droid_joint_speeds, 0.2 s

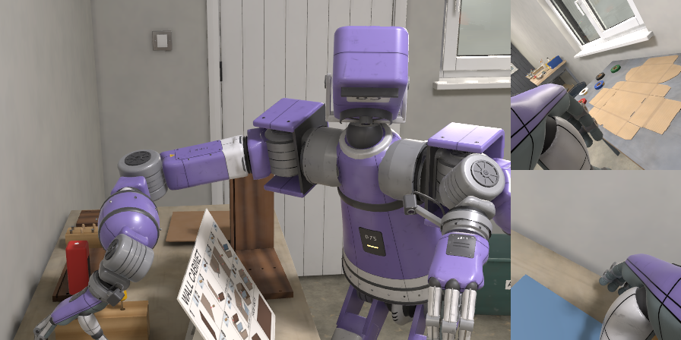R joints 104 55 -91 98 42 -89 108, 559 -346 87, 2 -2 -100, 50 -86 3, 96, tips 15 -19 119, 21 113 120, 4 114 121, -13 114 117. L joints 115 77 -67 125 55 -82 62, 520 321 323, 25 6 -97, -93 -25 -26, 34, tips 15 -22 124, 21 -71 125, 4 -71 125, -13 -71 121. Torso joints 392. Base. Camera 1295 578 791, -78 -55 -29, -57 82 -1

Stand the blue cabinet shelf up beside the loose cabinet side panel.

[-0.17, -0.06, -0.03, -0.12, -0.12, 0.14, 0.08, 0.00, 0.000, 0.000, 0.000, 0.000, 0.000, 0.000, 0.000, 0.000, 0.000, 0.000, 0.000, 0.000, 0.00, 0.00, 0.00, 0.00, 0.00, 0.00, 0.00, 0.64, 0.000, 0.000, 0.000, 0.000, 0.000, 0.000, 0.000, 0.000, 0.000, 0.000, 0.000, 0.000, 0.000, 0.000, 0.000, 0.00]
